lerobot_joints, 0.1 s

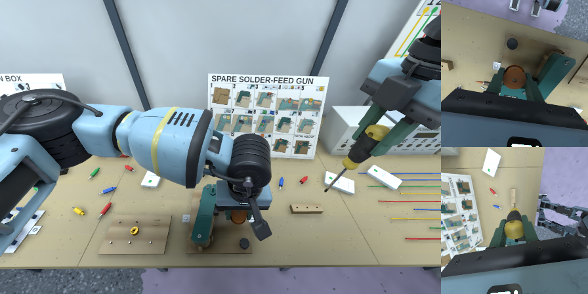R joints 152 56 -99 115 -64 100 137, 416 -268 296, 0 0 -100, -98 -22 0, 31. L joints 121 6 -99 106 -89 81 100, 378 -46 78, 0 1 -100, 0 100 1, 42. Torso joints 392. Base. Head 0 45. Camera 201 0 498, 71 0 -71, 0 -100 0
{"right_j1.pos": 152.4, "right_j2.pos": 56.4, "right_j3.pos": -98.6, "right_j4.pos": 115.2, "right_j5.pos": -64.1, "right_j6.pos": 100.2, "right_j7.pos": 137.3, "right_grip.pos": 28, "left_j1.pos": 121.1, "left_j2.pos": 5.7, "left_j3.pos": -99.3, "left_j4.pos": 105.8, "left_j5.pos": -89.1, "left_j6.pos": 81.1, "left_j7.pos": 100.0, "left_grip.pos": 38, "t1.pos": 392.0, "forward.pos": 0.0, "left.pos": 0.0, "turn_left.pos": 0.0, "pan.pos": -0.1, "tilt.pos": 45.0}

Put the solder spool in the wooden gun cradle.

{"right_j1.pos": 152.5, "right_j2.pos": 56.4, "right_j3.pos": -98.6, "right_j4.pos": 115.2, "right_j5.pos": -64.1, "right_j6.pos": 100.2, "right_j7.pos": 137.2, "right_grip.pos": 0, "left_j1.pos": 118.2, "left_j2.pos": 5.0, "left_j3.pos": -101.9, "left_j4.pos": 104.8, "left_j5.pos": -92.7, "left_j6.pos": 78.9, "left_j7.pos": 100.3, "left_grip.pos": 33, "t1.pos": 392.1, "forward.pos": -0.2, "left.pos": 0.2, "turn_left.pos": 0.0, "pan.pos": -0.1, "tilt.pos": 44.9}
